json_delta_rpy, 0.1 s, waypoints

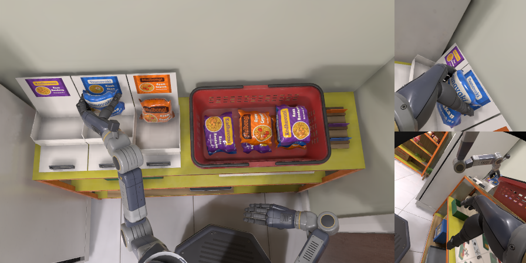R 288 -48 727, -3 50 -87, -6 87 50, 96, tips 15 -12 123, 21 106 124, 4 106 125, -13 107 122, -28 104 102. L 529 535 1024, 93 16 -34, 17 -99 0, 83, tips 16 9 124, 21 -88 126, 4 -89 126, -13 -85 122, -27 -86 109. Base. Camera 207 163 2061, 26 5 -96, 21 -98 0

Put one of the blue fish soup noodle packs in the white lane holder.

{"right": {"position": {"x": 0.3, "y": -0.9, "z": 0.2}, "rotation": {"roll": 0.1, "pitch": 0.5, "yaw": 0.1}, "thumb": {"thumb_x": 0.0, "thumb_y": 0.1, "thumb_z": 0.0}, "index": {"index_x": 0.0, "index_y": -0.1, "index_z": 0.0}, "ring": {"ring_x": 0.0, "ring_y": -0.1, "ring_z": 0.0}}, "left": {"position": {"x": -2.5, "y": 10.7, "z": -20.2}, "rotation": {"roll": 0.4, "pitch": 1.0, "yaw": -0.6}, "grip": 0.81, "thumb": {"thumb_x": -0.7, "thumb_y": -4.4, "thumb_z": 0.9}, "index": {"index_x": 0.1, "index_y": 0.2, "index_z": 0.0}, "middle": {"middle_x": 0.1, "middle_y": 1.4, "middle_z": -0.1}, "ring": {"ring_x": 0.3, "ring_y": 1.2, "ring_z": -0.2}, "little": {"little_x": 0.2, "little_y": 0.7, "little_z": 0.1}}, "base": {"forward": -0.5, "left": 0.8, "turn_left": 0.0}}
